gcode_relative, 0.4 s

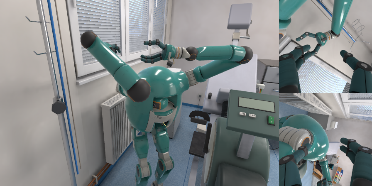R 51 -276 1290, -64 62 -46, -48 15 87, 78, tips 0 -48 145, 12 47 146, -12 47 146. L 193 -163 1347, -23 -97 6, 61 -10 78, 79, tips 0 49 146, 12 -48 147, -12 -48 147. Camera 922 -459 1433, -87 32 -36, 34 94 1

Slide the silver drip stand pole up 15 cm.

T1 G91 G1 X69.7 Y-54.5 Z-41.1 A3.5 B17.2 C22.2 S78.2
T2 G91 G1 X6.7 Y-70.1 Z-18.4 A2.1 B15.0 C3.2 S79.6
